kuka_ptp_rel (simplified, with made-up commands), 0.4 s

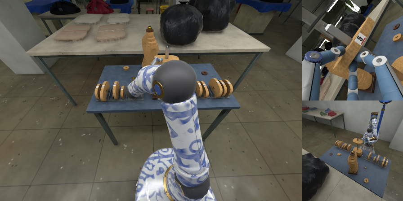R joints -23 23 4 116 70 -82 136, 606 12 284, 73 -68 9, 1 -12 -99, 16, tips 0 -25 147, 3 8 145, -11 8 143. Torso joints 342. Base. Head -7 49. Camera 18 142 644, 66 -8 -75, -12 -99 0

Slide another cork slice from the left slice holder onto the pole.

PTP_REL {A1 -0.34, A2 12.70, A3 -0.39, A4 1.20, A5 -1.88, A6 -5.12, A7 12.95}
GRIP(40.7)
SET_thumb({thumb_x 0.0, thumb_y -5.6, thumb_z -0.4})
SET_index({index_x 19.7, index_y 6.6, index_z 1.1})
SET_middle({middle_x -11.3, middle_y 5.2, middle_z 2.6})
